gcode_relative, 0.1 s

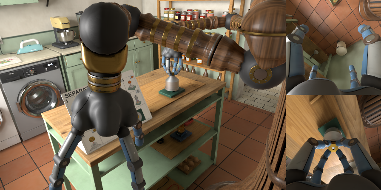R 574 -371 982, 0 0 -100, 10 100 0, 29, tips 0 -24 179, 24 0 178, 0 25 178, -25 1 179. L 374 636 1157, 13 7 -99, -30 -95 -10, 195, tips 0 110 179, 110 0 179, 0 -110 179, -110 0 179. Base. Camera 119 910 1491, 42 -79 -44, -89 -45 -6

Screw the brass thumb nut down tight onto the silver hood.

T1 G91 G1 X0.0 Y0.0 Z0.0 A0.0 B0.0 C-10.4 S14.3
